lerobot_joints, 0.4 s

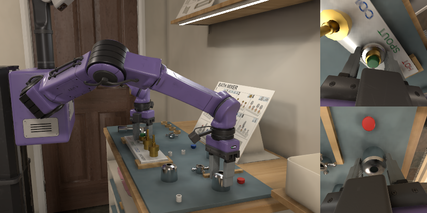R joints 126 45 27 76 -33 -77 16, 569 -416 43, 0 0 -100, 25 -97 0, 51. L joints 97 24 81 109 -55 -99 -21, 408 9 54, 0 0 -100, -70 72 0, 53. Torso joints 719. Base. Camera 226 -1140 395, 22 96 -17, 98 -22 -1
{"right_j1.pos": 125.7, "right_j2.pos": 44.9, "right_j3.pos": 26.7, "right_j4.pos": 76.4, "right_j5.pos": -32.6, "right_j6.pos": -76.6, "right_j7.pos": 16.3, "right_grip.pos": 54, "left_j1.pos": 97.0, "left_j2.pos": 23.7, "left_j3.pos": 81.3, "left_j4.pos": 108.6, "left_j5.pos": -55.2, "left_j6.pos": -99.3, "left_j7.pos": -21.2, "left_grip.pos": 56, "t1.pos": 719.5, "forward.pos": 0.0, "left.pos": 0.0, "turn_left.pos": 0.0}

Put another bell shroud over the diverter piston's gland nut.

{"right_j1.pos": 125.7, "right_j2.pos": 44.9, "right_j3.pos": 26.6, "right_j4.pos": 76.3, "right_j5.pos": -32.6, "right_j6.pos": -76.6, "right_j7.pos": 16.3, "right_grip.pos": 43, "left_j1.pos": 96.3, "left_j2.pos": 23.6, "left_j3.pos": 80.9, "left_j4.pos": 108.5, "left_j5.pos": -56.3, "left_j6.pos": -98.6, "left_j7.pos": -21.5, "left_grip.pos": 46, "t1.pos": 719.4, "forward.pos": 0.1, "left.pos": 0.0, "turn_left.pos": 0.0}
